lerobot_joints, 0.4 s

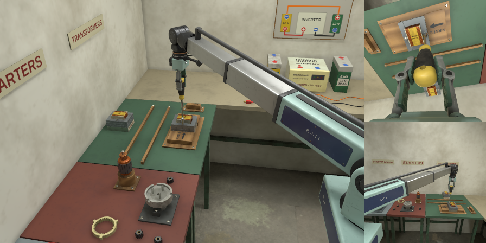R joints 46 97 224 225 0 -97 146, 680 -646 275, 0 0 -100, 19 98 0, 33. Torso joints 701. Base. Camera 388 666 890, 19 -84 -51, -98 -20 -3
{"j1.pos": 45.7, "j2.pos": 97.1, "j3.pos": 224.0, "j4.pos": 225.3, "j5.pos": -0.1, "j6.pos": -97.1, "j7.pos": 145.5, "grip.pos": 34, "t1.pos": 701.2, "forward.pos": 0.0, "left.pos": 0.0, "turn_left.pos": 0.0}

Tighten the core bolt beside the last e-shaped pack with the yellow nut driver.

{"j1.pos": 45.7, "j2.pos": 97.1, "j3.pos": 222.8, "j4.pos": 224.0, "j5.pos": -0.1, "j6.pos": -97.0, "j7.pos": 78.3, "grip.pos": 0, "t1.pos": 701.2, "forward.pos": 0.1, "left.pos": 0.0, "turn_left.pos": 0.0}
